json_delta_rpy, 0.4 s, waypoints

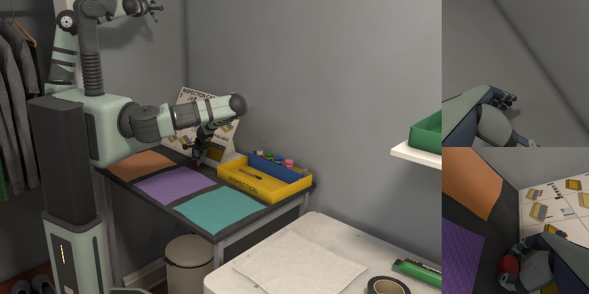R 468 -122 13, 1 2 -100, 67 74 3, 26, tips 13 20 104, 20 58 105, 6 59 105, -8 34 49. L 546 138 630, 79 18 -58, -44 -49 -75, 80, tips 12 7 104, 18 -85 106, 3 -86 105, -11 -86 102. Base. Camera -872 -1075 757, 79 49 -38, 53 -85 0

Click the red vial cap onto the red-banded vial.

{"right": {"position": {"x": 0.0, "y": 0.0, "z": 4.0}, "rotation": {"roll": 0.1, "pitch": 0.6, "yaw": -0.5}, "grip": 0.15, "thumb": {"thumb_x": 1.4, "thumb_y": 18.7, "thumb_z": -5.2}, "index": {"index_x": -1.3, "index_y": -9.3, "index_z": -2.4}, "middle": {"middle_x": -0.5, "middle_y": -9.9, "middle_z": -3.4}, "ring": {"ring_x": 0.0, "ring_y": 0.8, "ring_z": -0.6}}, "left": {"position": {"x": 0.2, "y": -0.2, "z": -0.1}, "rotation": {"roll": 0.1, "pitch": 0.3, "yaw": -0.1}, "thumb": {"thumb_x": 0.0, "thumb_y": -0.1, "thumb_z": 0.0}, "index": {"index_x": 0.0, "index_y": -0.1, "index_z": -0.7}, "middle": {"middle_x": 0.1, "middle_y": -0.3, "middle_z": -0.1}, "ring": {"ring_x": 0.0, "ring_y": -0.1, "ring_z": 0.0}}, "base": {"forward": 0.0, "left": 0.1, "turn_left": 0.0}}
